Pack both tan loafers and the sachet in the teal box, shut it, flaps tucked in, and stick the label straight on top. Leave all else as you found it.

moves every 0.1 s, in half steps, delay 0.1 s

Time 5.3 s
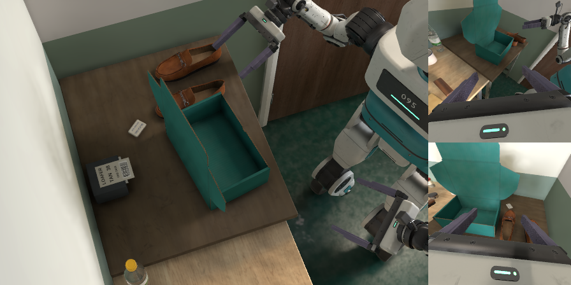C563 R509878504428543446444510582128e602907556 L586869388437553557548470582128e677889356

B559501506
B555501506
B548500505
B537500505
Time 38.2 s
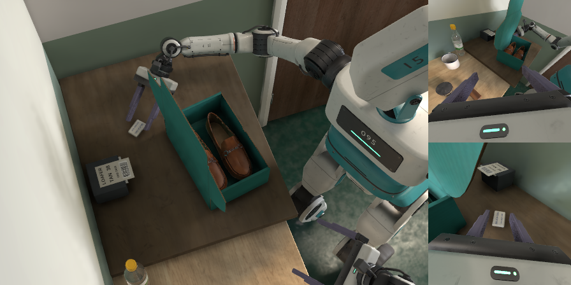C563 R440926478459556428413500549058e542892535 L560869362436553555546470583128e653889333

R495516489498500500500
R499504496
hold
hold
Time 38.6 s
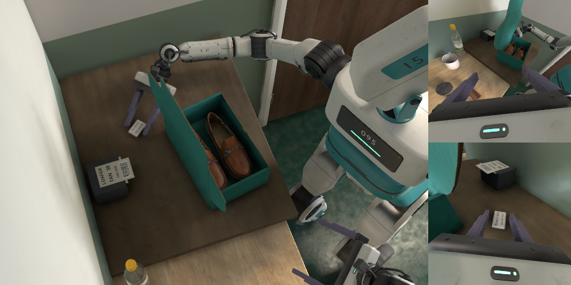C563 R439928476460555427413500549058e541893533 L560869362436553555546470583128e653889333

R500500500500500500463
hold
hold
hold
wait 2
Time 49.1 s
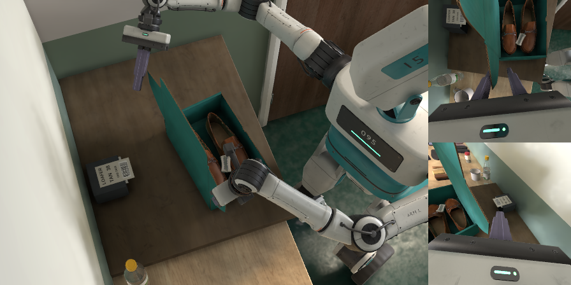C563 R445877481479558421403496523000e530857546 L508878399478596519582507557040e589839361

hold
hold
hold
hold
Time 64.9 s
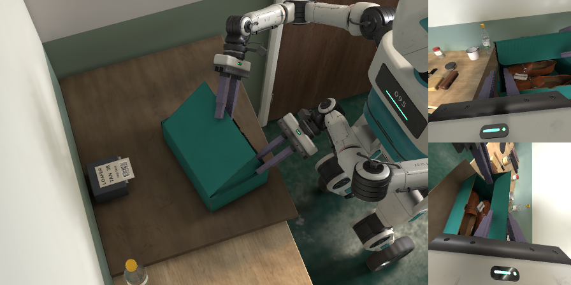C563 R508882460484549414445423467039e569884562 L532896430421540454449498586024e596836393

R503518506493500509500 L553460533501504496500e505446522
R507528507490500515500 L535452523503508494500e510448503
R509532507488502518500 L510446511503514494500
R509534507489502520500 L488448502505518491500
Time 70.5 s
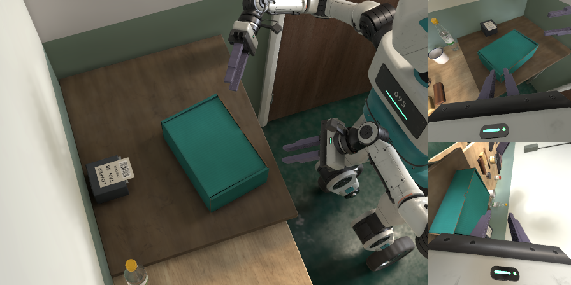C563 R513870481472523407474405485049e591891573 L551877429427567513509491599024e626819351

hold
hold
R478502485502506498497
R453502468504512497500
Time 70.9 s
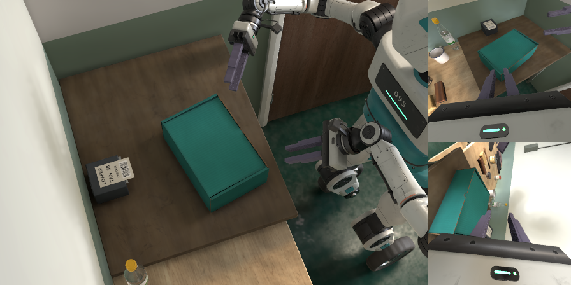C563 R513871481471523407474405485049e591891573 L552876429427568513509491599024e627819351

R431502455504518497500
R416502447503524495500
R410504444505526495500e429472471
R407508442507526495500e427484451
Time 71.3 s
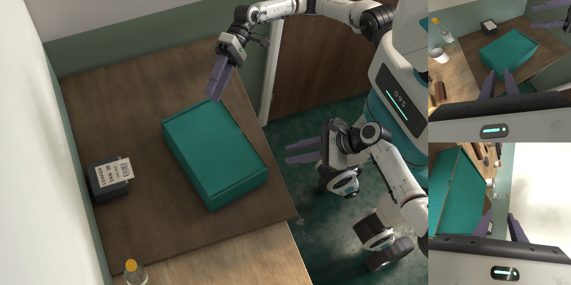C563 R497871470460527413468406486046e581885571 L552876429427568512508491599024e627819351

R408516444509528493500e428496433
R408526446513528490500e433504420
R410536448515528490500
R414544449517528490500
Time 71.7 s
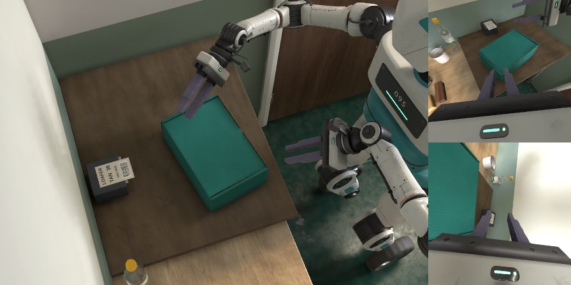C563 R477876458446537424460410485046e565883558 L552876429427568512508491599024e627819351

R419554453520528487500
R421560456522526487500
R424562458522526487500
R430560461520524487500
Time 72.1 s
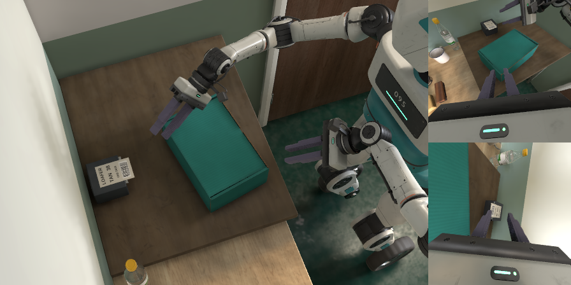C563 R459888448437552442448417481046e554882537 L552876429427568512508491599024e627819351

R445548469517520490500
R463534479513514492500
R480518489508508497500
hold
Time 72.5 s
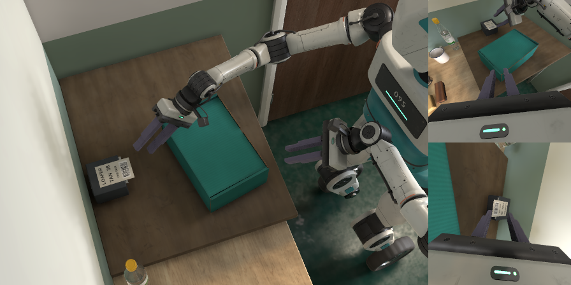C563 R449897442435563457440423479046e548876519 L552876429427568512508491599024e627819351

hold
hold
R489518493500502500500
R478534489500502502500
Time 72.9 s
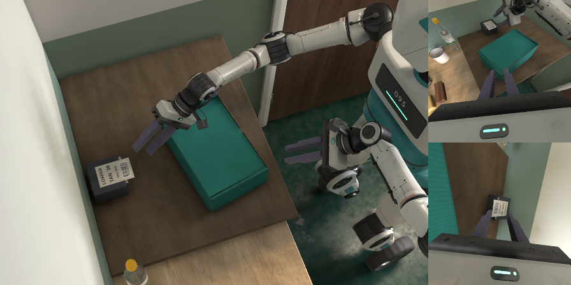C563 R448897442435563457440423479046e548876517 L552876429427568513509491599024e627819351

R474542483501502504500
R472540486
R474534485500502502500
R472528486
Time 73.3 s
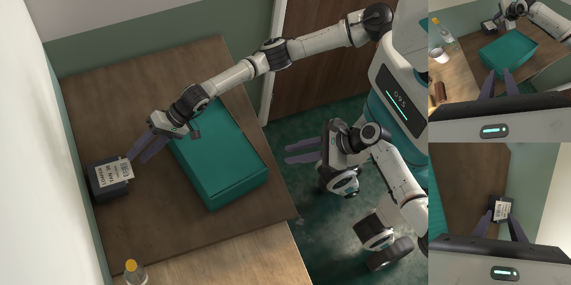C563 R442906439433562459441422480046e548875511 L552876429428568512508491599024e627819351

R472526486
R474522487
R479510491
R483496492
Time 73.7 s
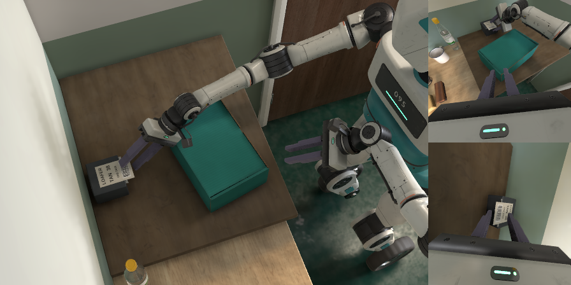C563 R437911436433562459441422480046e547871502 L552876429428568512508491599024e627819351

hold
hold
hold
R498500500502500500460
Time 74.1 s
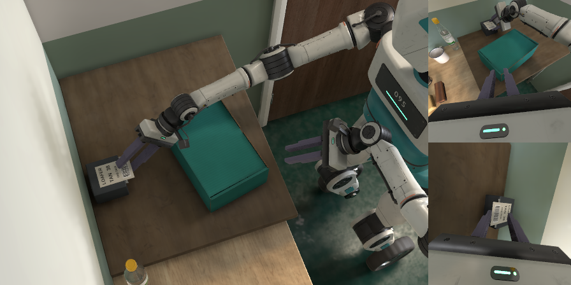C563 R435911435433561459441422480046e547867498 L552876429428568513509491599024e627819351

R498500500502500500460
R500500500500500500460
R500500500
R496494499498500502463
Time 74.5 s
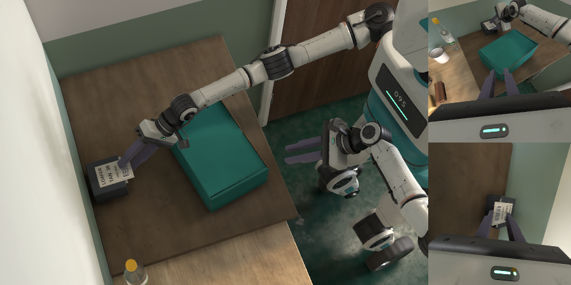C563 R436911436433563460440423479026e547866497 L552876429427568513509491599024e627819351

hold
hold
hold
hold
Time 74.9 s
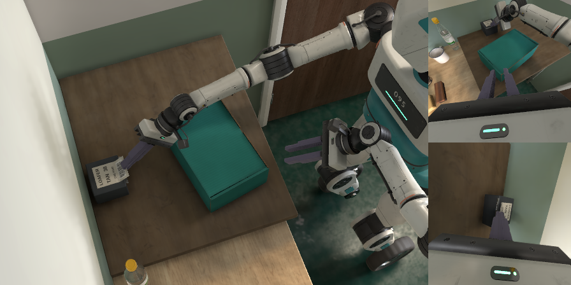C563 R434910435432561459441422480000e547866498 L552876429428568513508491599024e627819351

hold
hold
hold
R506484501
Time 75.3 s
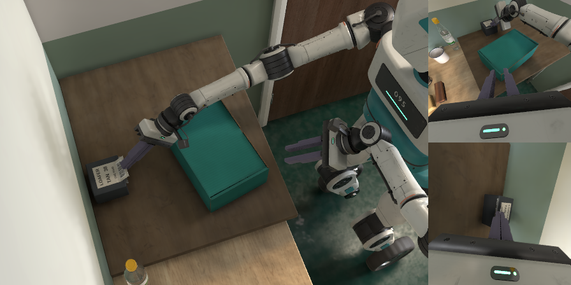C563 R434910435432561459442421480000e547866498 L552876429428568513508491599024e627819351

R510460503
R513438504
R513432506e495498523 L500500500
R523430507500498500500
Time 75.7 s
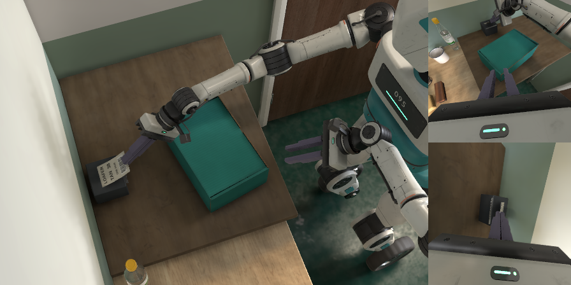C563 R436900436432561459441422480000e546866502 L552876429427568513509491599024e627819351

R538432511498496502500
R557438518499494504500
R571448521499492504500
R584456523497492505500
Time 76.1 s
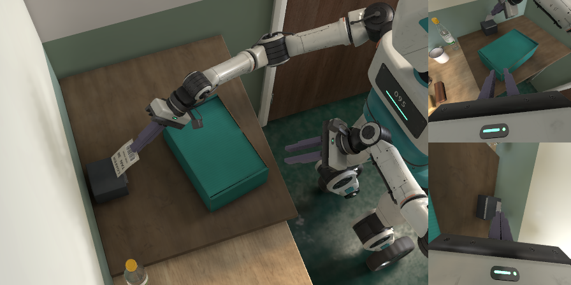C563 R446886439432560457444420478000e546870512 L552876429428568513509491599024e627819351

R590464524497490505500e518536572
R594474526497490505500e524536569
R596484525497490505500e528532571
R599492527497490506500e532528572
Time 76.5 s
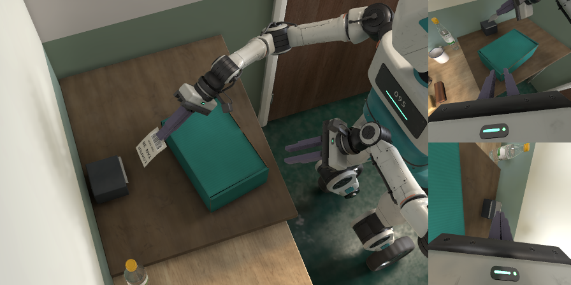C563 R466879444433555451449417477000e549878528 L552876429428568513509491599024e627819351

R599498527497490506500e536526574
R597504527497490506500e538522574
R594510526497490506500e542518571
R586520523497492505500
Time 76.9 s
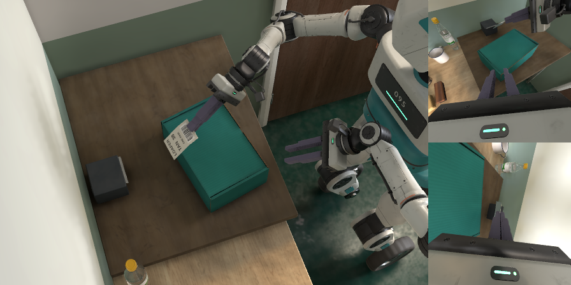C563 R487878450433550445455414476000e557883544 L552876429428568513509491599024e627819351

R573530520496494503500
R553540517498494502500
R536546513
R523546509
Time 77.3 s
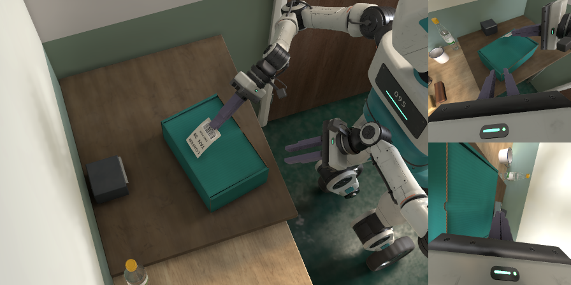C563 R501885455434547442459412475000e567886557 L552876429428568513509491599024e627819351

R515544508500500500500
R511542507
R511540507
R509538505
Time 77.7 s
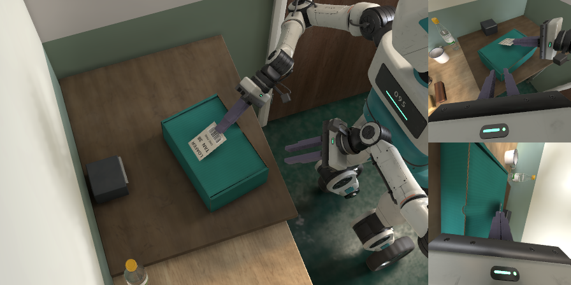C563 R505895456434547441459412475000e573889562 L552876429428568513509491599024e627819351

R507534505
R505522503
hold
hold
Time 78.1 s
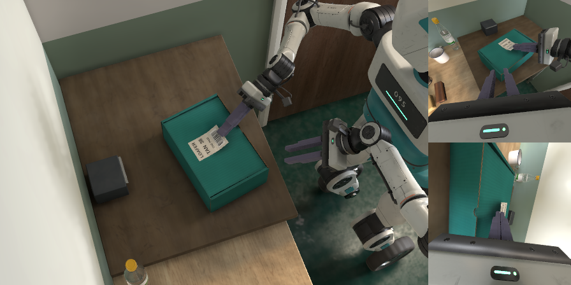C563 R506901457434547441459412475000e577890564 L552876429428568513509491599024e627819351

hold
R500500500500500500514
hold
hold
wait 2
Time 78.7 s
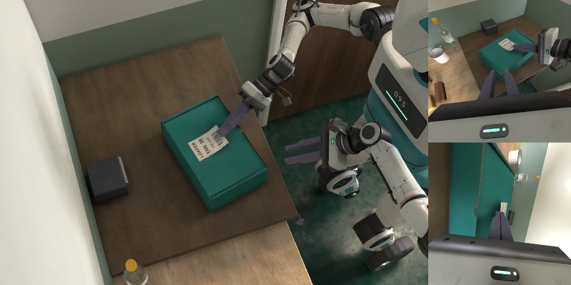C563 R506901457434547441459412475011e577890564 L552876429428568513509491599024e627819351

hold
hold
hold
R509498505
R520496511
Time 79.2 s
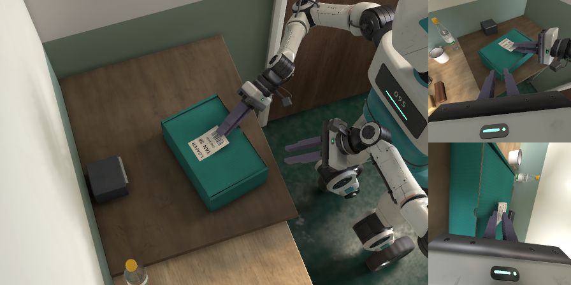C563 R506901457434547441459412475014e577890564 L552876429428568513509491599024e627819351

R528492516
R526490517502500498500
R507492505505500493500
R480492485511500488500
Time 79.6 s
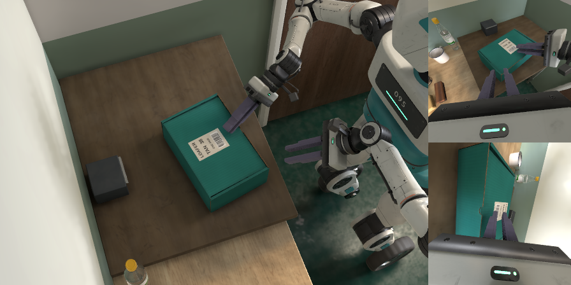C563 R511899460435549442458413475014e579888568 L552876429427568513509491599024e627819351

R466498474512500486500
R470512476511500488500
R482522486507500493500
R491528495
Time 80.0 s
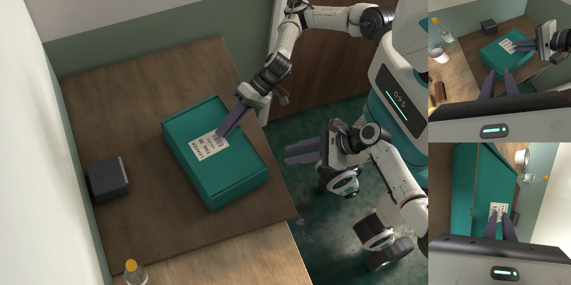C563 R505900456439559446450419468014e570888559 L552876429428568512508491599024e627819351

R498524500
hold
hold
hold
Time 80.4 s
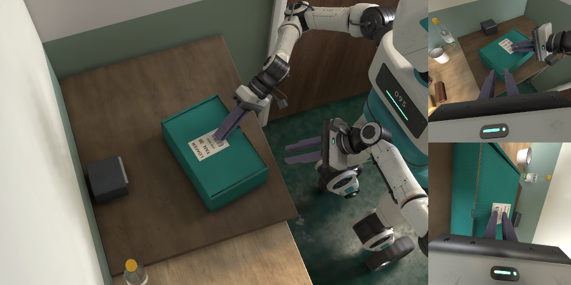C563 R505902456439558446451419468014e570889558 L552876429427568513509491599024e627819351

hold
R498492500
R496476499
R480468489
R467478478
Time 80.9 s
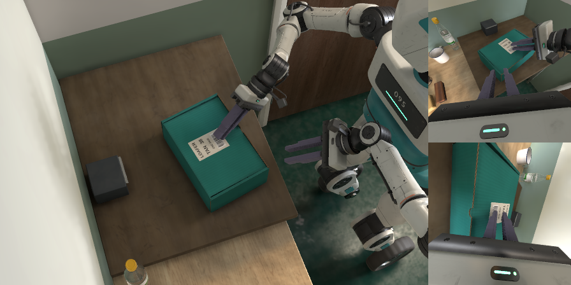C563 R504900455439559447450420467014e569888557 L552876429428568513508491599024e627819351

R465500479
R472516484
R485526490
R495526497
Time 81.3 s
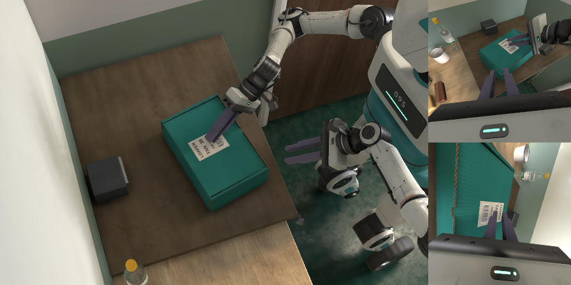C563 R498899451440559447450420467014e565889551 L552876429427568512508491599024e627819351

R500516500
hold
R500494500
R496478499
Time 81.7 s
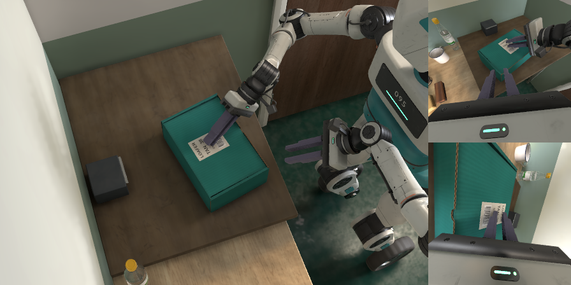C563 R497902451439559446451419468014e566890551 L552876429427568513509491599024e627819351

R483470490
R467476482
R465496479
R469516482
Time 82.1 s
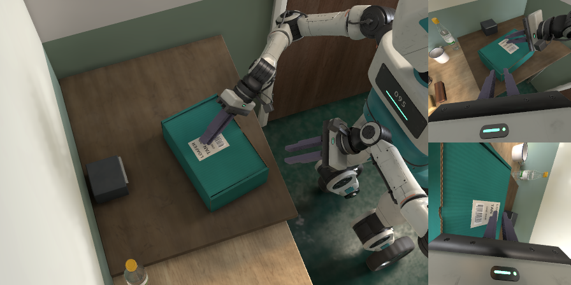C563 R493897449440559447450420468014e562888547 L552876429427568512508491599024e627819351

R482526488
R495528497
R500520500
R500506502
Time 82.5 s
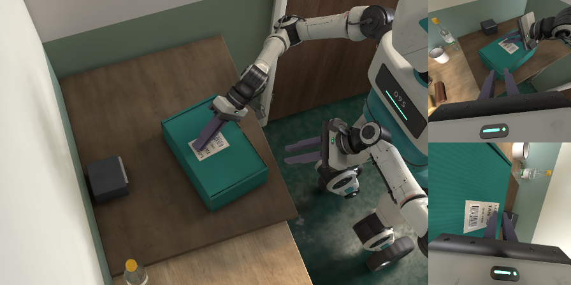C563 R489902446439559447450420468014e562889544 L552876429427568513508491599024e627819351

R500490500
R500470500e491494493
R500454500e489490491
R502456500
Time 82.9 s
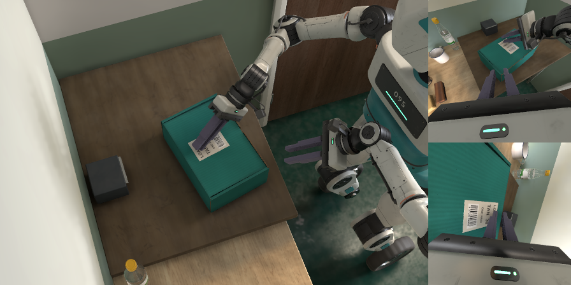C563 R489899446439559447450420468014e561889544 L552876429428568513509491599024e627819351

R500472500
hold
hold
hold
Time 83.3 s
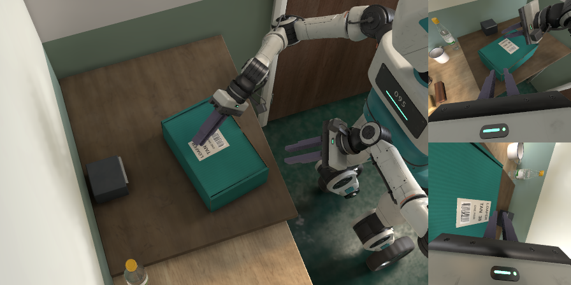C563 R489893446440559447450420468014e559887543 L552876429428568513508491599024e627819351

R509482507500500500540 L500500500500500500540
R518460516500500500540 L500500500500500500540
R525438523500500500540 L500500500500500500540
R528428526500500500540 L500500500500500500540
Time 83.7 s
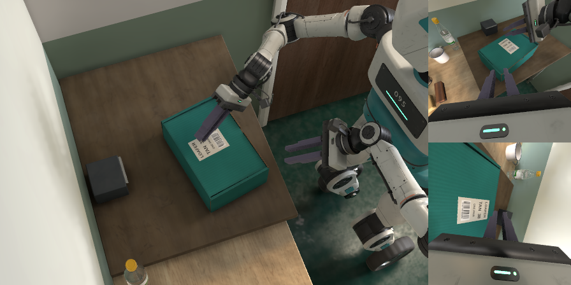C563 R492887448439559447450420468016e558885544 L552876429428568513509491599024e627819351

R530424528500500500540 L500500500500500500540
R530430526500500500532 L500500500500500500533
R525444521
R516460514
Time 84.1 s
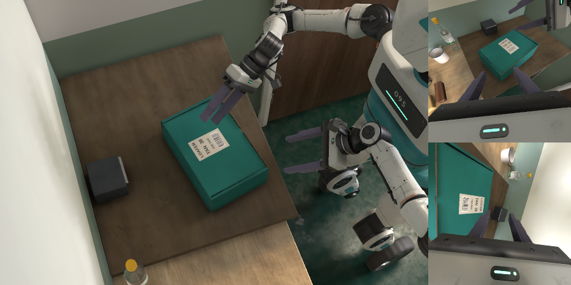C563 R498871454439559447450419468054e556878547 L552876429428568513509491599080e627819351

R507480507
hold
hold
hold
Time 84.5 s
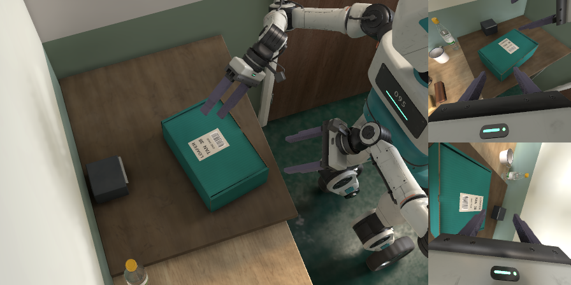C563 R500867456439559447450420468080e554875548 L552876429428568513509491599080e627819351

hold
hold
hold
hold
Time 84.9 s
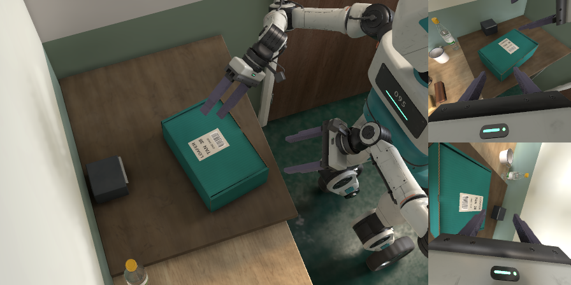C563 R500867456439559447450419468080e555876548 L552876429428568513509491599080e627819351

hold
hold
hold
hold
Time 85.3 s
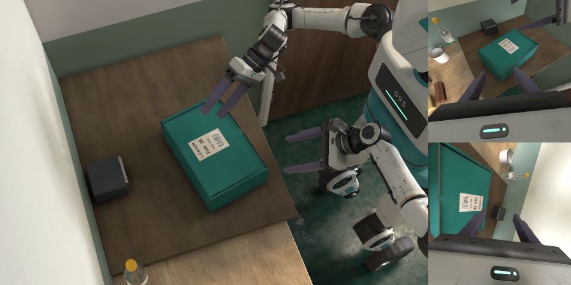C563 R500867456439559447450419468080e555876548 L552876429428568513509491599080e627819351

done
